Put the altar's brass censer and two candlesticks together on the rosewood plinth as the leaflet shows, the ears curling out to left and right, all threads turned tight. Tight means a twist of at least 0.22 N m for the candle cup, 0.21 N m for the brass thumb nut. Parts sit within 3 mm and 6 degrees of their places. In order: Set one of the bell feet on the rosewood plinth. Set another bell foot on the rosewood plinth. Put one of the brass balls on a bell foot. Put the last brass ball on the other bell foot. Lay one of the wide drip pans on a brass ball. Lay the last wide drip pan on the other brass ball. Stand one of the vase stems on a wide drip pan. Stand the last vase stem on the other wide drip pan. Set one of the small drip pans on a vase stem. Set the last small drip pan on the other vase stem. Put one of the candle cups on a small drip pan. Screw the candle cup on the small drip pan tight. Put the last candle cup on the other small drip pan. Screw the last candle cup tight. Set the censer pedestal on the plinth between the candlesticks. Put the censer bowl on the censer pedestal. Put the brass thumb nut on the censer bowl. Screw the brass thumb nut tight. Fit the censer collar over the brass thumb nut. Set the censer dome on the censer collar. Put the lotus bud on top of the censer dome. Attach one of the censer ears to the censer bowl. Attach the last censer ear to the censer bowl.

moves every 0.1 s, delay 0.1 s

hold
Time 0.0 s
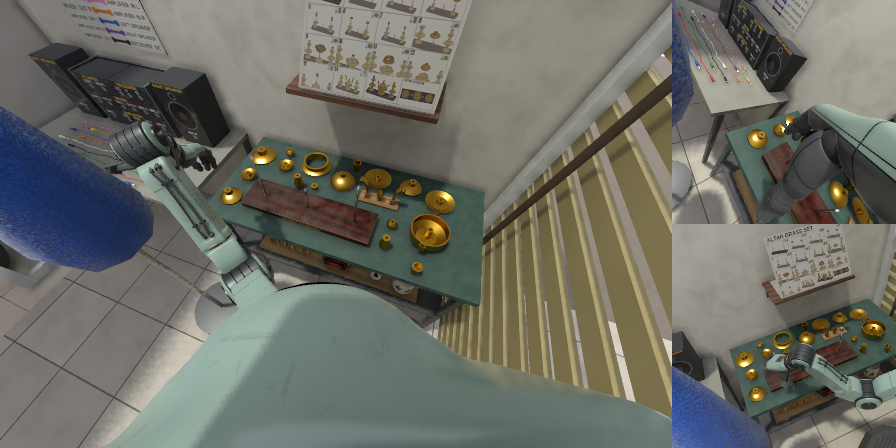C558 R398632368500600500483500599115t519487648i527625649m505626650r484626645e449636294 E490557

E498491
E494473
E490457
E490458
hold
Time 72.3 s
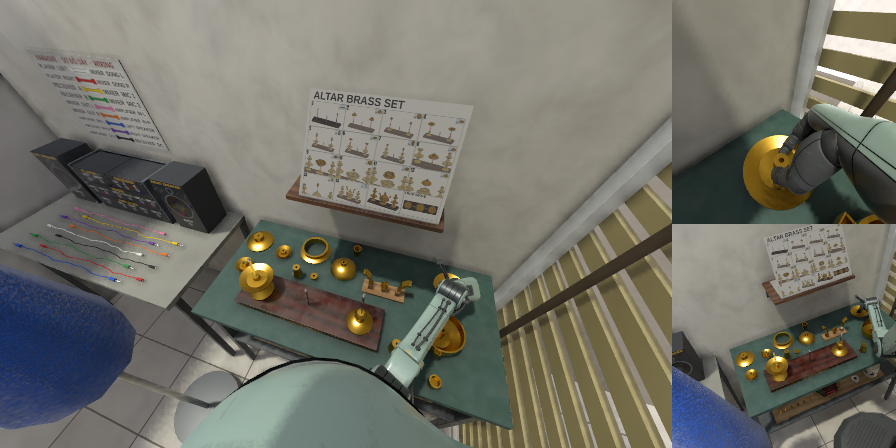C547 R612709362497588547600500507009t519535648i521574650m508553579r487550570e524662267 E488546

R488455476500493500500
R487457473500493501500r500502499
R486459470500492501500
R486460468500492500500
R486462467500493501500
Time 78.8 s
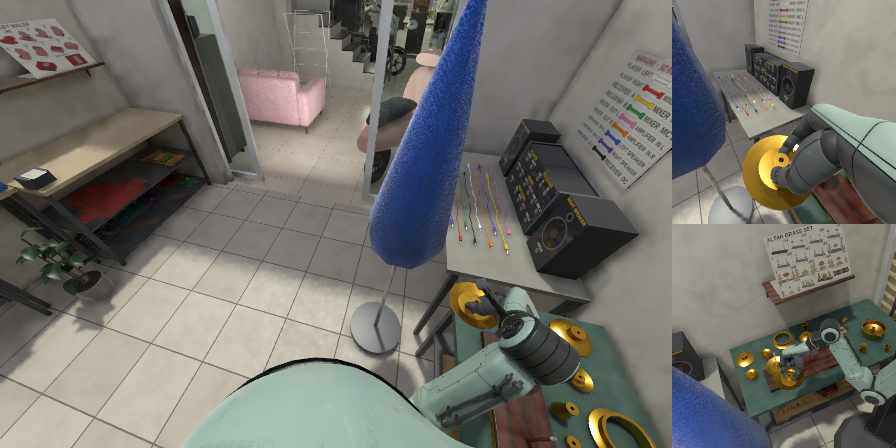C547 R589644314482588543593500538009t520535648i521574650m509554576r487552568e527664252 E488546

B523499475
R500501502 B533499463
B542498456
B549498448
B554497444
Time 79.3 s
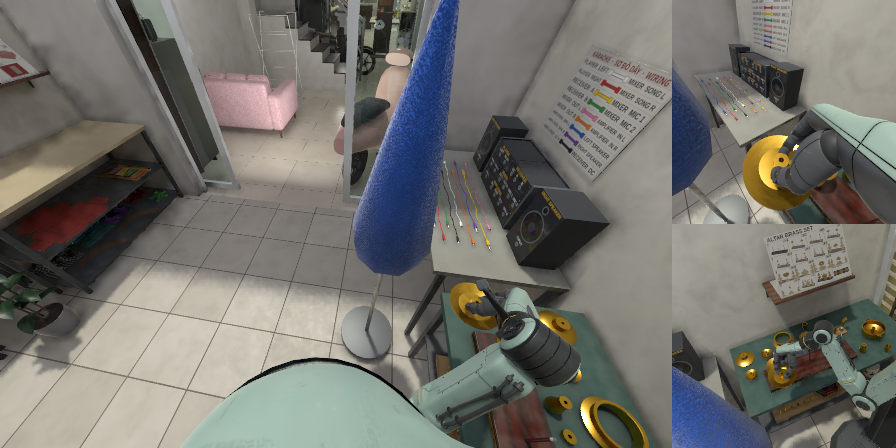C547 R589644313482588544593500538009t520535648i521574650m509554576r487552568e527665250 E488546

B557497440
B556497441
B553497444
B548498450
B541498458
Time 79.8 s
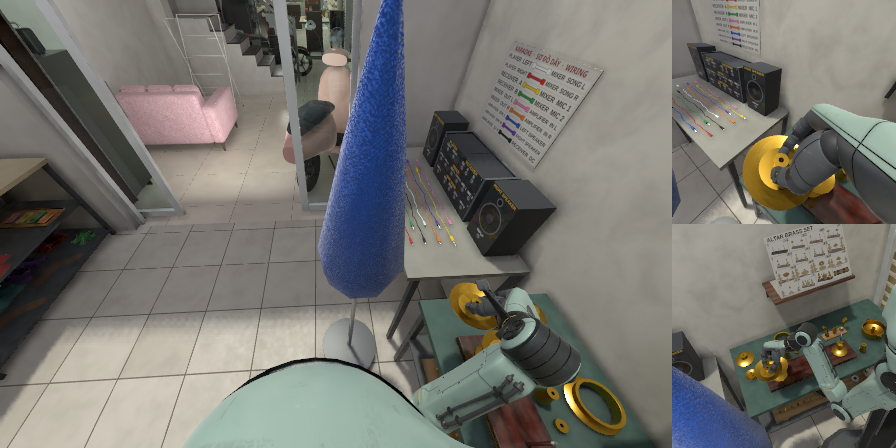C547 R589644313482588543593500538009t520535648i521574650m509554576r487552568e527665249 E488546

B532499466
R500498498 B522499477
B511499489
R499498498 B503499496
B499499495
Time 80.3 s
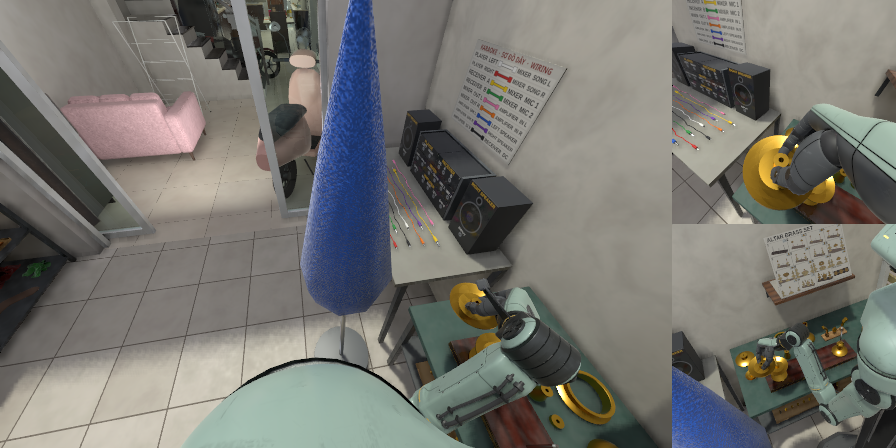C547 R589644313482588543593501538009t520535648i521574650m509554576r487552568e527664251 E488546

B499499490
B500499485
B500499481
B500499476
R501499499 B500499472
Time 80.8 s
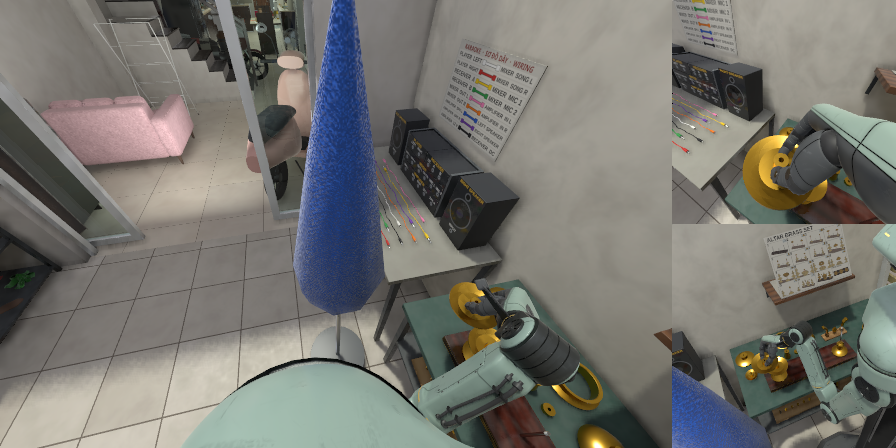C547 R589644313482588543593500538009t520535648i521574650m509554576r487552568e526665252 E488546

R501499498 B500499468
B500499465
B500499461
B500499457
B499499453
